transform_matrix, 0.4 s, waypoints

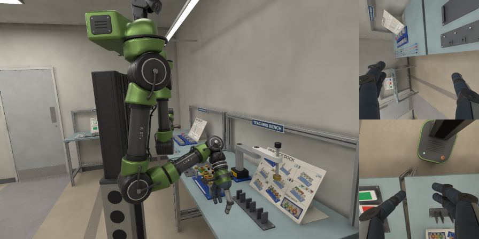R 327 -168 1056, -1 0 -100, -31 95 1, 51, tips 0 -35 145, 12 33 146, -12 34 146. L 93 631 1173, 3 82 -58, -2 -58 -82, 126, tips 0 75 145, 12 -74 147, -12 -74 147. Base. Camera 182 -848 1522, -1 99 -16, 100 0 -6
right matrix: -0.951 -0.310 -0.013 0.327 -0.311 0.951 0.003 -0.168 0.011 0.007 -1.000 1.056; gripper: 0.051; thumb: 0.000 -0.035 0.145; index: 0.012 0.033 0.146; middle: -0.012 0.034 0.146
left matrix: 0.999 -0.023 0.028 0.093 -0.036 -0.578 0.815 0.631 -0.002 -0.816 -0.578 1.173; gripper: 0.126; thumb: 0.000 0.075 0.145; index: 0.012 -0.074 0.147; middle: -0.012 -0.074 0.147
base: 0.000 0.000 0.000

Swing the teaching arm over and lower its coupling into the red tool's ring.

right matrix: -0.655 -0.756 -0.007 0.467 -0.756 0.655 -0.005 -0.089 0.008 0.003 -1.000 1.119; thumb: 0.000 -0.034 0.146; index: 0.012 0.034 0.146
left matrix: 0.999 -0.023 0.028 0.094 -0.036 -0.578 0.815 0.631 -0.003 -0.816 -0.579 1.172
